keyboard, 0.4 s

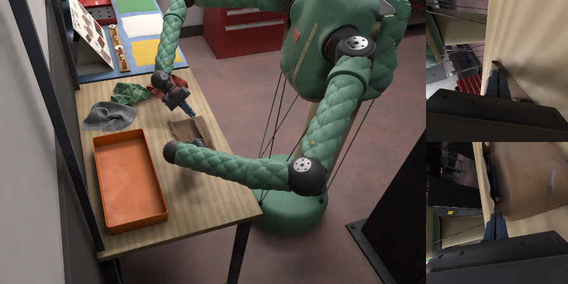R -35 1129 1261, 70 58 -42, -70 68 -23, 2. L 34 1133 1039, 59 57 57, -59 79 -19, 2. Base. Camera 2011, 4 72 70, 100 -5 0

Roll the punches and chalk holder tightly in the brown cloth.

R> a1 z15 L> a1 s1 z15
